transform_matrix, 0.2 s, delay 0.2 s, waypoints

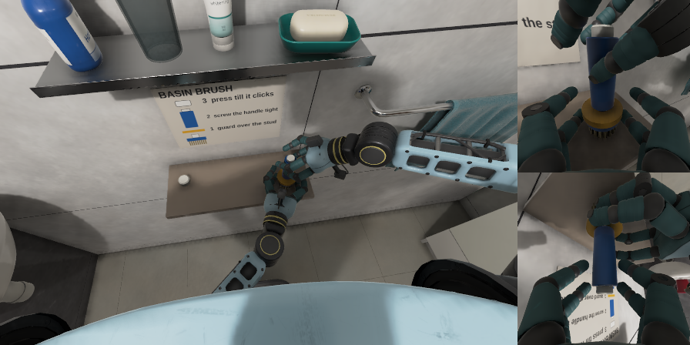R 435 -125 1017, 37 64 -67, -87 50 0, 38, tips 18 -27 131, 19 27 131, -19 27 131, -19 -27 131. L 425 -131 945, 91 -39 -12, -39 -92 0, 70, tips 19 43 131, 19 -43 132, -19 -33 134, -19 29 132. Base. Camera 119 -10 1504, 51 -6 -86, -12 -99 0
right matrix: -0.337 -0.866 0.368 0.435 -0.584 0.500 0.640 -0.125 -0.738 0.001 -0.675 1.017; gripper: 0.038; thumb: 0.018 -0.027 0.131; index: 0.019 0.027 0.131; middle: -0.019 0.027 0.131; ring: -0.019 -0.027 0.131
left matrix: 0.114 -0.395 0.912 0.425 -0.049 -0.919 -0.392 -0.131 0.992 -0.001 -0.124 0.945; gripper: 0.070; thumb: 0.019 0.043 0.131; index: 0.019 -0.043 0.132; middle: -0.019 -0.033 0.134; ring: -0.019 0.029 0.132
base: 0.000 0.000 0.000

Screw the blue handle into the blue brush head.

right matrix: -0.073 -0.996 0.045 0.432 -0.876 0.086 0.474 -0.124 -0.476 -0.004 -0.879 1.009; index: 0.019 0.028 0.131; middle: -0.019 0.026 0.131; ring: -0.019 -0.026 0.131
left matrix: 0.114 -0.395 0.912 0.424 -0.049 -0.919 -0.392 -0.130 0.992 0.000 -0.124 0.944; middle: -0.019 -0.016 0.131; ring: -0.019 0.016 0.130
base: 0.000 0.000 -0.001
